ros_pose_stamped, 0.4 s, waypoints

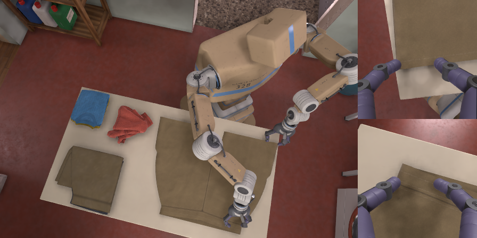R 653 -387 71, 56 -26 -79, -42 -91 0, 45, tips 0 -31 145, 0 30 146. L 404 -25 71, 24 -24 -94, -70 -71 0, 45, tips 0 31 146, 0 -30 147. Base. Camera 391 -554 1263, -24 13 -96, 44 90 0
right_pose: {position: {x: 0.6532, y: -0.3875, z: 0.0709}, orientation: {x: 0.923, y: -0.205, z: 0.319, w: 0.070}}
right_gripper: {position: 0.0447}
right_thumb: {thumb_x: 0.0000, thumb_y: -0.0311, thumb_z: 0.1454}
right_index: {index_x: 0.0000, index_y: 0.0302, index_z: 0.1463}
left_pose: {position: {x: 0.4036, y: -0.0247, z: 0.0709}, orientation: {x: 0.910, y: -0.376, z: 0.160, w: 0.064}}
left_gripper: {position: 0.0448}
left_thumb: {thumb_x: 0.0000, thumb_y: 0.0311, thumb_z: 0.1462}
left_index: {index_x: 0.0000, index_y: -0.0303, index_z: 0.1468}
base: {forward: 0.0000, left: 0.0000, turn_left: 0.000}

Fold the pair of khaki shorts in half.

right_pose: {position: {x: 0.6690, y: -0.3917, z: 0.0179}, orientation: {x: 0.923, y: -0.205, z: 0.319, w: 0.070}}
right_gripper: {position: 0.0453}
right_thumb: {thumb_x: 0.0000, thumb_y: -0.0314, thumb_z: 0.1455}
right_index: {index_x: 0.0000, index_y: 0.0300, index_z: 0.1464}
left_pose: {position: {x: 0.4105, y: -0.0274, z: 0.0174}, orientation: {x: 0.909, y: -0.379, z: 0.159, w: 0.069}}
left_gripper: {position: 0.0451}
left_thumb: {thumb_x: 0.0000, thumb_y: 0.0311, thumb_z: 0.1465}
left_index: {index_x: 0.0000, index_y: -0.0308, index_z: 0.1469}
base: {forward: 0.0002, left: 0.0001, turn_left: 0.000}
